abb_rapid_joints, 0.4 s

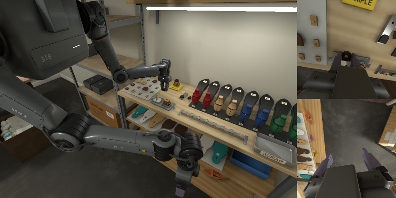R joints 31 -8 -14 57 1 -89 16, 584 -90 115, 0 0 -100, 0 -100 0, 94. L joints 6 8 39 83 46 -94 -11, 321 575 85, 0 0 -100, 97 -25 0, 31. Torso joints 613. Base. Camera 577 -374 699, -32 75 -59, 93 36 -4
T_ROB_R: MoveAbsJ [30.9,-8.4,-13.8,56.6,0.6,-88.6,15.6], vmax, fine, tool0;
T_ROB_R: g_MoveTo 94.0;
T_ROB_L: MoveAbsJ [5.8,8.1,39.3,83.0,46.3,-93.6,-10.8], vmax, fine, tool0;
T_ROB_L: g_MoveTo 30.7;
Set_torso [612.9];
Set_base [0.0,0.0,0.0];

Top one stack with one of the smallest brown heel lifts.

T_ROB_R: MoveAbsJ [30.9,-8.4,-13.8,56.6,0.5,-88.5,15.6], vmax, fine, tool0;
T_ROB_L: MoveAbsJ [2.1,6.6,24.8,89.6,51.1,-96.5,-1.7], vmax, fine, tool0;
T_ROB_L: g_MoveTo 0.0;
Set_base [0.0,-0.1,0.0];
